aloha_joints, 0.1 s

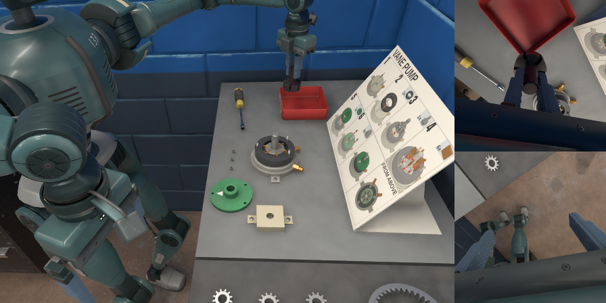R joints -25 128 31 116 -59 76 -139, 385 -287 245, 0 0 -100, 0 -100 0, 110. L joints 103 68 -101 84 95 -92 -107, 478 443 175, 0 -1 -100, 84 -54 1, 20. Torso joints 427. Base. Camera 639 -440 636, -31 69 -66, 93 37 -6
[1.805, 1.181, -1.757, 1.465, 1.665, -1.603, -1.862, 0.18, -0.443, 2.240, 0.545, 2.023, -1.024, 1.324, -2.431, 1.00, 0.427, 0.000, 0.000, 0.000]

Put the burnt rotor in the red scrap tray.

[1.762, 1.182, -1.750, 1.316, 1.642, -1.575, -1.920, 0.00, -0.442, 2.239, 0.544, 2.024, -1.025, 1.324, -2.432, 1.00, 0.427, 0.000, 0.000, 0.000]
